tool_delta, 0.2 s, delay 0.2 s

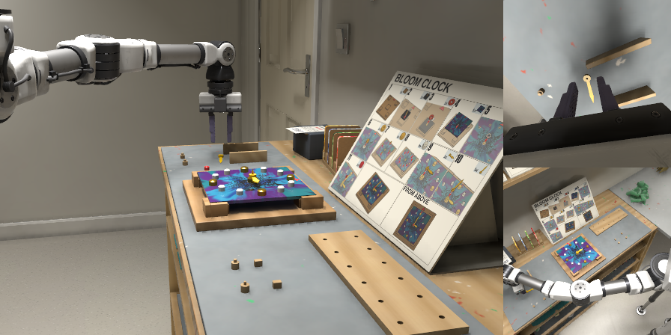R -82 296 1364, 0 100 0, 100 0 5, 33. Base. Camera 1182, 0 27 96, 100 0 0

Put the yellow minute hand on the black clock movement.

R495499526500500500493 B500500500
